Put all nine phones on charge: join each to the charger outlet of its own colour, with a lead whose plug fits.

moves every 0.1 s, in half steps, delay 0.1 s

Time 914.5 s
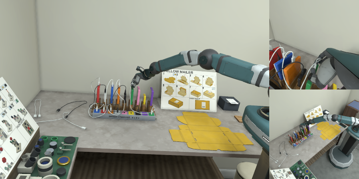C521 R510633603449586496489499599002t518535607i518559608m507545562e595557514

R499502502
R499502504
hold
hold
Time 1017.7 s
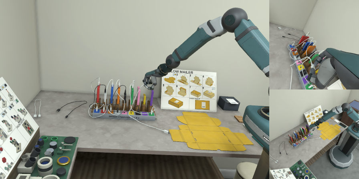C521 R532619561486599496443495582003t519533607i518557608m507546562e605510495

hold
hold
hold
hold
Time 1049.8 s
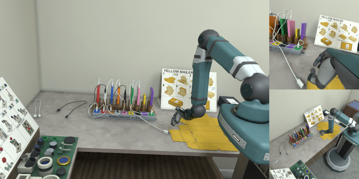C521 R573666549452587513519496598003t518534606i518560608m507543574e593535522

R477528484472514510500
R476526482472514510500
R476524482473514508500
R479524485477514507500
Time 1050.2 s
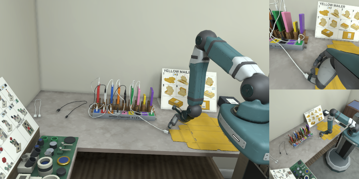C521 R568671546446584502529516595003t518534606i518560608m507543574e589536520

R489522491487508504500
R497518497
R497510497
R496504493500498500500
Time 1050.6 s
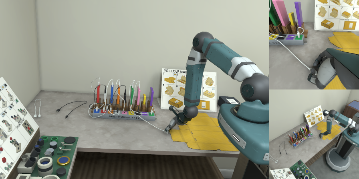C521 R565676543443582497534527590003t518534606i518560608m507543574e586539520

R495504491t499500501
R495502491500496500500
R495504491
R495504491t498500501
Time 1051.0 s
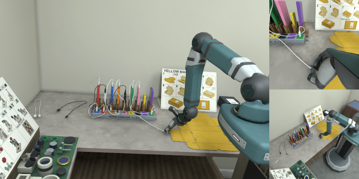C521 R564676542443582496533527591003t518534606i518560608m507543574e585539520

R496504493500498500500
R496506493502496499500
R496506493507490496500t501500500
R494506495511486495500
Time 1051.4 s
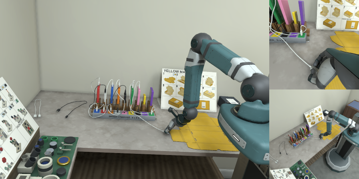C521 R563677540443582496531526591002t517534607i519559607m507543574e584540519

R497506497507490496500
hold
Ri499503503
Rt500505500i500498503
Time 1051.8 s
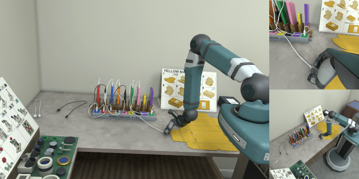C521 R563677540446584496525521595002t518533607i519558606m507543574e584541520

Ri500497502
Rt500500499
Ri500497502
Ri500497502
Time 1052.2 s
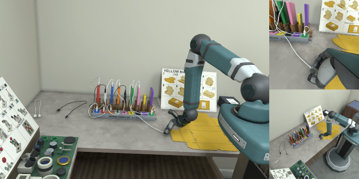C521 R563677540446584496525521595001t518533609i519555606m507543574e584541520

Ri500497502
Ri500497502
Rt500504499i500501501
Rt500506498i500499500m500500497
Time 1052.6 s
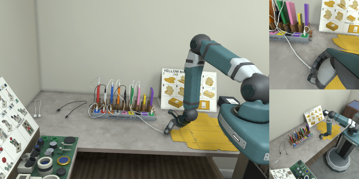C521 R563677540446584496525521594000t518533606i520551606m507543574e584541520

Rt500508497i500498498
R498504499502498499500i500498499m500500497
R499502498510490497500i500497499m500500497
R499502498519482494500t500504499m500500497
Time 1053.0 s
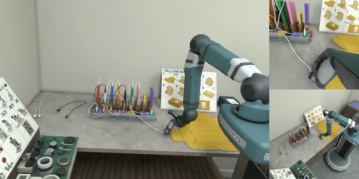C521 R563678540446584496525520595000t518539604i520550605m507543571e583542520

R499504498523480493500m500500497
R499506498524482495500m500500497
R499508498522486498500m500500497
R498508499518490499500t500504499m500500497
